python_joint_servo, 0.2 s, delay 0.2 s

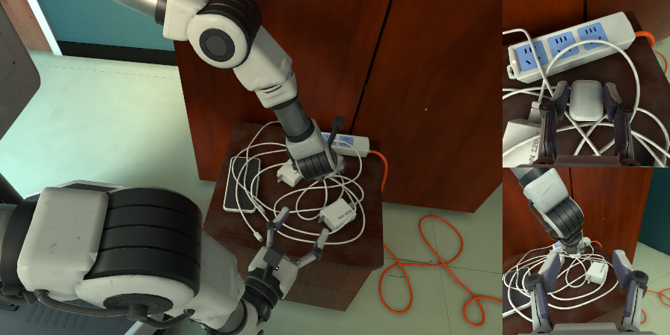R joints 82 -11 75 125 -84 5, 596 42 565, 42 91 0, 91 -42 0, 69. L joints 79 -7 51 105 43 138, 664 312 428, 26 62 -74, 92 -39 0, 47. Torso joints 440. Camera 549 -304 1176, -9 60 -79, 99 15 0
right.servo_j([1.437, -0.190, 1.304, 2.185, -1.474, 0.093])
right.gripper.move(0.069)
left.servo_j([1.387, -0.118, 0.893, 1.831, 0.751, 2.406])
left.gripper.move(0.047)
torso.move(0.440)

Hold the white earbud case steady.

left.servo_j([1.388, -0.119, 0.895, 1.832, 0.751, 2.405])
left.gripper.move(0.034)
